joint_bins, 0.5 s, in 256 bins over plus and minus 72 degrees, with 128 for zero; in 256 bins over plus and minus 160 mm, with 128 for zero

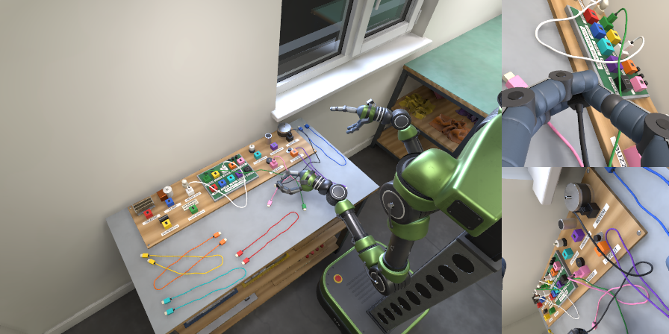R joints -7 -2 136 40 -49 143, 562 -70 1025, 69 37 -62, -44 -46 -77, 126, tips 0 -75 145, 12 74 146, -12 74 146. L joints -12 -21 121 95 29 30, 508 304 902, 61 72 -32, 74 -39 54, 0, tips 0 7 144, 12 1 143, -12 -18 148. Torso joints 537. Base. Camera -48 812 1995, 51 -33 -79, -56 -83 -2

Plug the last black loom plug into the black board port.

128 128 128 128 128 128 255 128 128 128 128 128 128 128 128 128 155 131 133 84 76 193 0 128 128 128 128 128 128 128 128 128 128 128 128 128
